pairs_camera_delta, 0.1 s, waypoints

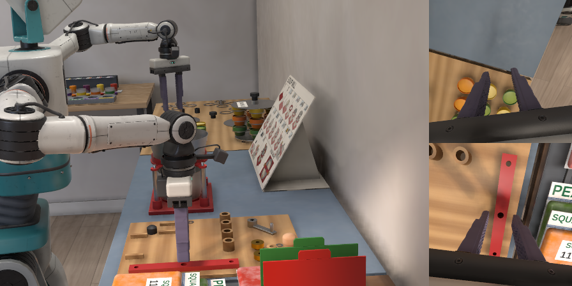R -64 219 1219, 4 97 26, 4 26 -97, 44. L -142 -124 2029, 5 97 26, -89 16 -43, 40. Base. Camera 571, -4 -97 -26

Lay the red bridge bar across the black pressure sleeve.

R: position x=+0 y=+20 z=+5 | L: position x=+0 y=+0 z=+0 rotation rx=+0.1 ry=+0.4 rz=+0.0 | base forward=+0 left=+0 turn_left=+0.0
